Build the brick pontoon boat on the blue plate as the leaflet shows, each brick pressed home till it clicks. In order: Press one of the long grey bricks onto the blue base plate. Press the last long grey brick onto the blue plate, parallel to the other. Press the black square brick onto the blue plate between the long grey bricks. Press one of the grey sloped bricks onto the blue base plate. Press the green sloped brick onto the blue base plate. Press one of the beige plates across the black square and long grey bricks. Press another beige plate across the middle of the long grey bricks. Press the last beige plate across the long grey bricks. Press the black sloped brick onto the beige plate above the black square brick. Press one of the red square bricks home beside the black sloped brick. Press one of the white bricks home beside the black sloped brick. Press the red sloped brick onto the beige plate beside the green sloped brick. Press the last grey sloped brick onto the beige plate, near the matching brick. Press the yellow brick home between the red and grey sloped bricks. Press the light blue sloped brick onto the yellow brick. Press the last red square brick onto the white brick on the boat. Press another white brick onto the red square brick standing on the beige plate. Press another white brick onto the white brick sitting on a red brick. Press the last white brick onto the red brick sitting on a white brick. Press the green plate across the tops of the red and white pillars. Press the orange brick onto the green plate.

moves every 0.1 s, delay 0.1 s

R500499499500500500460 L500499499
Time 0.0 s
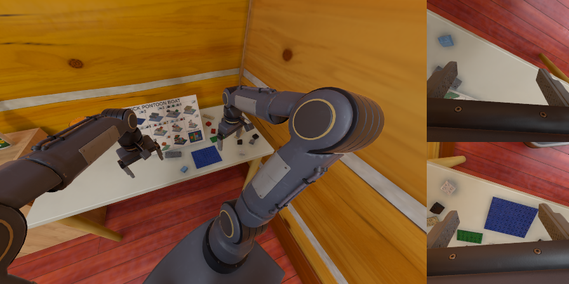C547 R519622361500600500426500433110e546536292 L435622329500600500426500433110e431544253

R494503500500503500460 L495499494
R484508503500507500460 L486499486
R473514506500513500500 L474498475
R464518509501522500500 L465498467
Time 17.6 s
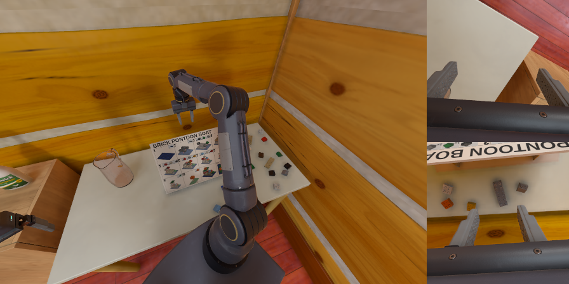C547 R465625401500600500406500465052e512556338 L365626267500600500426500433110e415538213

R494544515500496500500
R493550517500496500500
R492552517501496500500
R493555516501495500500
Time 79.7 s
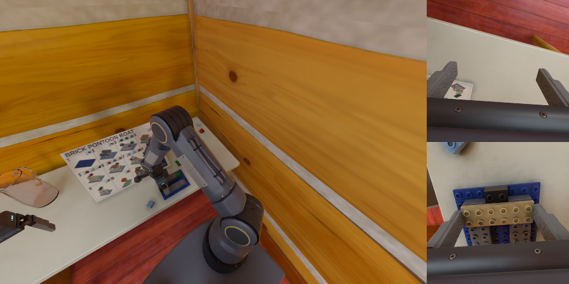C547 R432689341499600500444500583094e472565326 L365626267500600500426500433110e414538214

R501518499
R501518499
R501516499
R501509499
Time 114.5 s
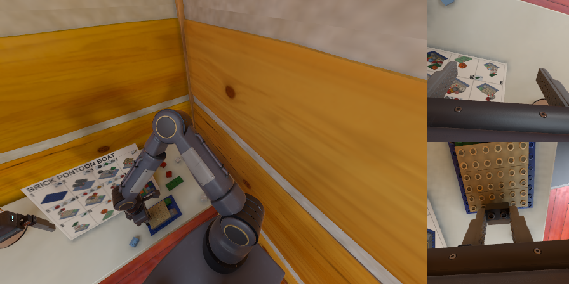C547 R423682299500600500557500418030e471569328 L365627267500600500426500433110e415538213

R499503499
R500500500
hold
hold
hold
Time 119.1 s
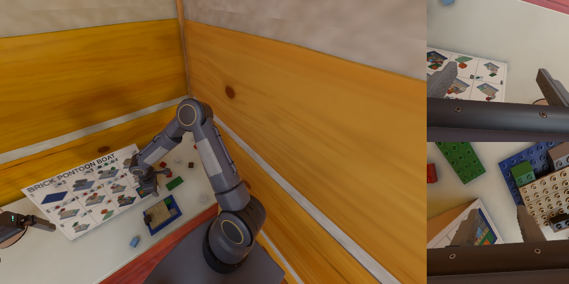C547 R429677333500600499522499402051e487566339 L365627267500600500426500433110e415538213

R503504561501522500500e510516517
R498504561501522500500
R488503558500522500500
R481505554500522500500
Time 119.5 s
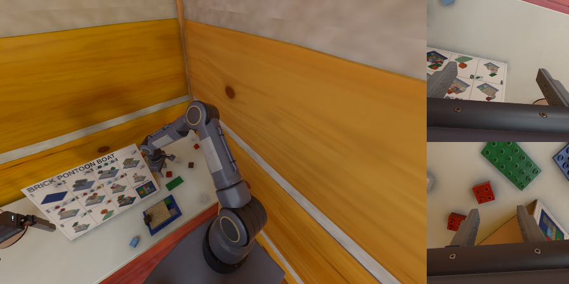C547 R428679363500600499484499401051e491576347 L365627267500600500426500433110e414538213

R479509545501521500500
R481513535501518500500
R486516522501514500500
R494516510501508500500
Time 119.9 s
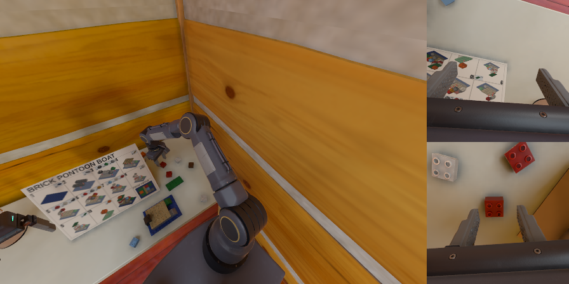C547 R421683378501600499460499409051e484586349 L365627267500600500426500433110e415538213

R498509503501504501500
hold
hold
R501500499
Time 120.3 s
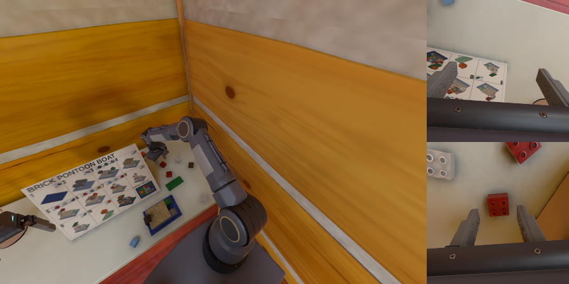C547 R420687380500600500454500411051e482590349 L365627267500600500426500433110e415538213

hold
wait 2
R500499499
hold
hold
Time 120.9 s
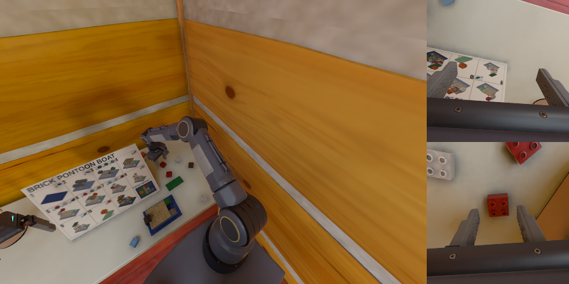C547 R420687380500600500455500411051e482590349 L365627267500600500426500433110e415538213

hold
R501508499
R501516499
R501518499
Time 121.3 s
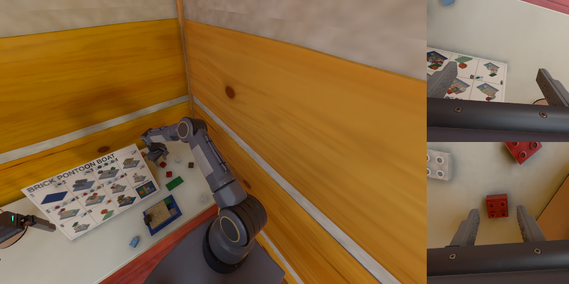C547 R420691380500600500455500411051e481593350 L365627267500600500426500433110e415538213

R500514500
R501508499
hold
hold
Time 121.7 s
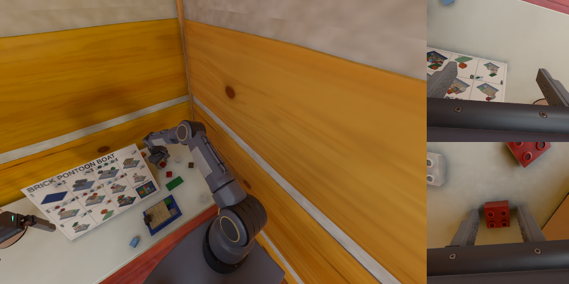C547 R420695380500600500455500411051e480595350 L365627267500600500426500433110e415538213

R500499500500500500460
R500499500500500500460
R500499499500500500460
hold
R501499499500500500460
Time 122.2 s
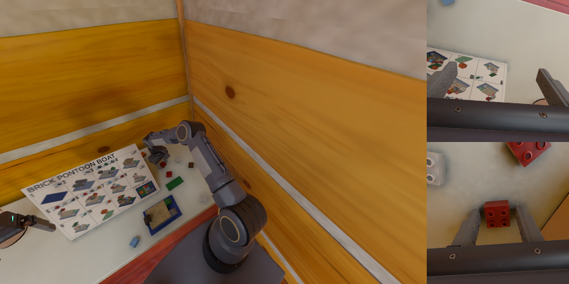C547 R420695380500600500455500411041e480595350 L365627267500600500426500433110e415538213

hold
hold
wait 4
R503489498
R507478495500501500500
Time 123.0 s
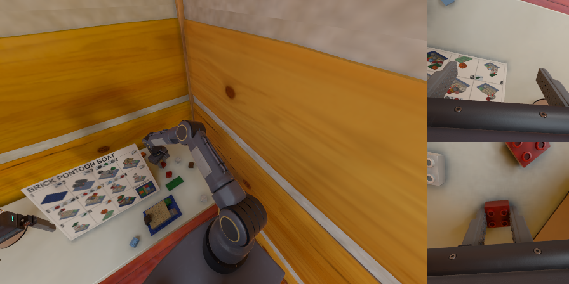C547 R420695380500600500455500411030e480595350 L365627267500600500426500433110e415538213

R520474485500503500500e519470500
R533479475500505500500
R540484468500507500500
R541489462500508500500
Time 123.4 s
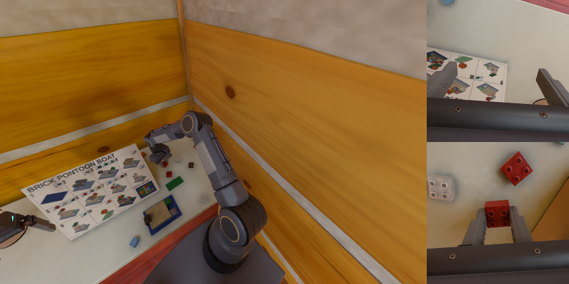C547 R428685373500600500451500413030e488582349 L365627267500600500426500433110e415538213

R532491456499509500500
R520490450499509499500
R504490445499510499500
R490489441500510500500
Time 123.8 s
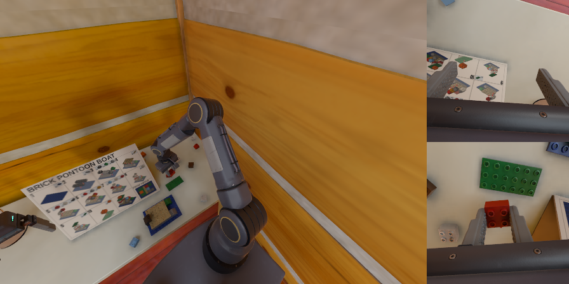C547 R441681352500600500438500421030e493564340 L365627267500600500426500433110e414538213

R481490442500509500500e479488476
R475490444500509500500
R473491445499510500500
R474493447499509500500
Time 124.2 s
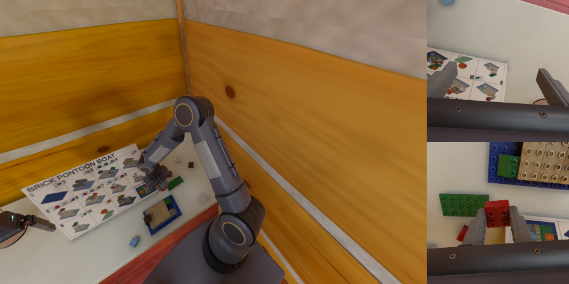C547 R433677331500600500429500430030e486560331 L365626267500600500426500433110e415538213

R478498454500508500500
R482503462500508500500
R488509474499506500500
R494512486499503501500
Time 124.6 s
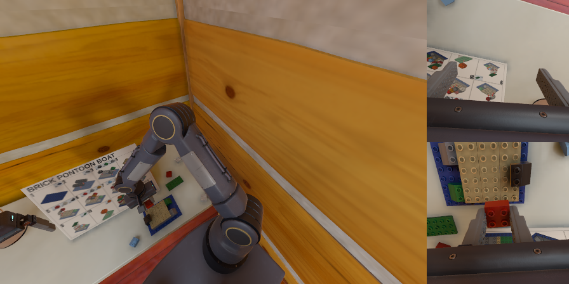C547 R423676310501600500420501440030e474559320 L365626267500600500426500433110e415538213

R498508495500502501500
hold
R501500500
hold
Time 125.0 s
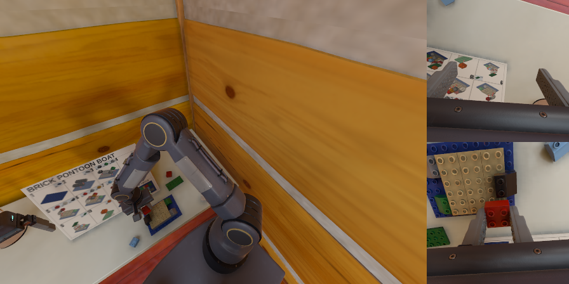C547 R421679307500600500418500443030e470561318 L365626267500600500426500433110e415538213

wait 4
R501499500
hold
hold
R501502501
R501505501
R501507501
R501507500
